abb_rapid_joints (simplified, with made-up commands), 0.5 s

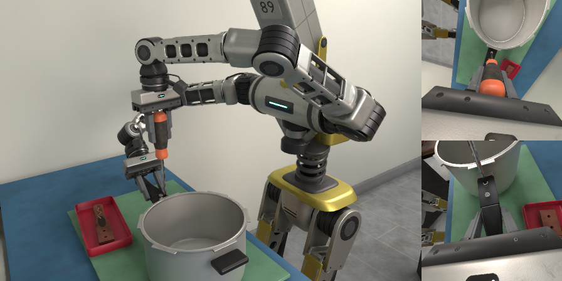R joints 77 53 -90 93 -53 55 -69, 461 -124 122, -3 74 -67, 100 3 -1, 40. L joints 128 -4 -116 62 -44 87 154, 458 -51 321, 0 0 -100, 99 13 0, 35. Torso joints 457. Base. Camera 766 728 611, -47 -81 -35, -86 52 -3
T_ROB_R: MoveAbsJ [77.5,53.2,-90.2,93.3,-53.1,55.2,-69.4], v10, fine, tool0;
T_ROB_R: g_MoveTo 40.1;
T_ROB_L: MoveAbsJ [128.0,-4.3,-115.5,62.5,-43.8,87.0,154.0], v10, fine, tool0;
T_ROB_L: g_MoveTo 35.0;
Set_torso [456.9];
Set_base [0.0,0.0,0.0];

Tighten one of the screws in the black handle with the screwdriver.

T_ROB_R: MoveAbsJ [77.5,53.2,-90.3,93.3,-53.1,55.2,-69.3], v10, fine, tool0;
T_ROB_R: g_MoveTo 30.1;
T_ROB_L: MoveAbsJ [122.8,-2.7,-106.8,62.4,-53.1,91.1,93.3], v80, fine, tool0;
T_ROB_L: g_MoveTo 25.1;
